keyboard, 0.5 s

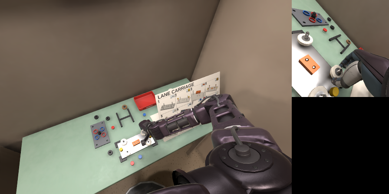R -13 717 315, 0 100 0, -58 0 82, 19, tips 12 17 105, 13 59 105, 6 38 53, -8 35 47, -18 35 43. Base. Camera 760, 0 78 62, 100 0 0

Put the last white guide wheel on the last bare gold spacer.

> f9 x15
